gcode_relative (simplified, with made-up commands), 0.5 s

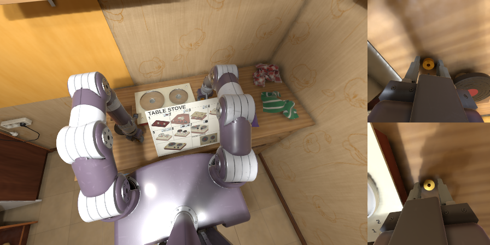R 583 -288 22, 25 1 -97, -2 -100 -1, 44. L 386 181 15, 0 0 -100, 53 85 0, 44. Base. Camera 7 -16 827, 46 -11 -88, -23 -97 0

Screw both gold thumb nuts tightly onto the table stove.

T1 G91 G1 X0.0 Y-0.3 Z-0.3 A0.0 B0.0 C0.0 S16.0
T2 G91 G1 X-0.3 Y0.0 Z-0.7 A0.1 B0.1 C0.5 S20.8
